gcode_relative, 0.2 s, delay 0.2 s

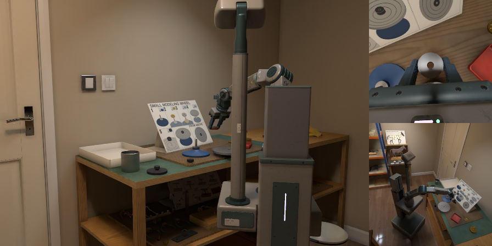R 649 301 147, 40 35 -85, 65 -76 -1, 47. Base. Camera -1281 130 419, 98 17 -13, 18 -98 0

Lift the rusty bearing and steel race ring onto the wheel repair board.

G91 G1 X13.6 Y-8.2 Z-34.6 A0.1 B0.0 C-5.5 S37.1
